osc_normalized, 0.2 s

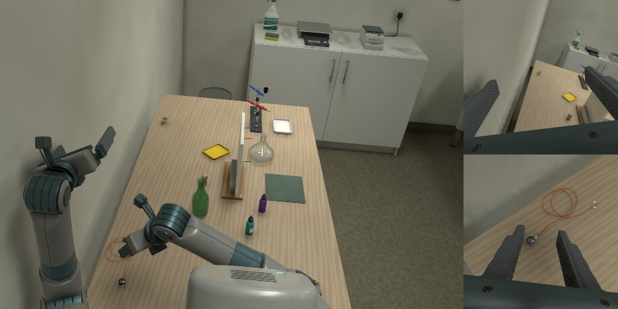R 608 289 157, 40 47 -79, 73 -69 -4, 48. L 662 407 449, 99 6 -15, 12 -89 43, 128. Base. Camera -267 38 1067, 84 1 -55, 6 -99 8

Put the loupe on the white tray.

[0.018, 0.056, -0.257, -0.075, 0.028, -0.017, 0.25, 0.000, 0.000, 0.000, 0.000, 0.000, 0.000, -1.00, 0.000, 0.000, 0.000]
